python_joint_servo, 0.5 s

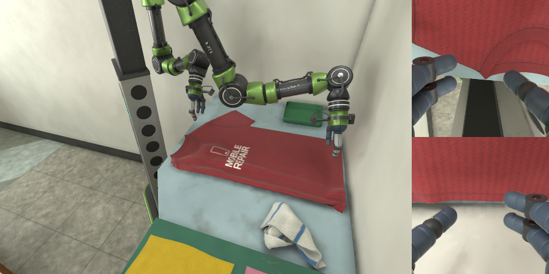R joints 38 18 88 -42 -97 -94, 443 -603 130, 9 -10 -99, 65 76 -2, 44, tips 0 -31 145, 12 30 147, -12 30 147. L joints -76 -7 119 33 -89 127, 110 -145 129, 0 0 -100, -71 -70 0, 44, tips 0 31 146, 12 -30 146, -12 -30 146. Torso joints 696. Base. Camera -199 -1004 676, 30 74 -60, 91 -41 -6
right.servo_j([0.668, 0.315, 1.534, -0.726, -1.696, -1.638])
right.gripper.move(0.044)
right.move_thumb(0.000, -0.031, 0.145)
right.move_index(0.012, 0.030, 0.147)
right.move_middle(-0.012, 0.030, 0.147)
left.servo_j([-1.326, -0.121, 2.071, 0.583, -1.546, 2.213])
left.gripper.move(0.044)
left.move_thumb(0.000, 0.031, 0.146)
left.move_index(0.012, -0.030, 0.146)
left.move_middle(-0.012, -0.030, 0.146)
torso.move(0.696)
base.move(0.000, 0.000, 0.000)

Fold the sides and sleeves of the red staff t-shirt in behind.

right.servo_j([0.585, 0.366, 1.378, -0.729, -1.693, -1.515])
right.gripper.move(0.020)
right.move_thumb(0.000, -0.014, 0.141)
right.move_index(0.012, 0.016, 0.144)
right.move_middle(-0.012, 0.015, 0.144)
left.servo_j([-1.290, -0.166, 2.031, 0.599, -1.494, 2.137])
left.gripper.move(0.035)
left.move_thumb(0.000, 0.028, 0.146)
left.move_index(0.012, -0.026, 0.146)
left.move_middle(-0.012, -0.027, 0.147)
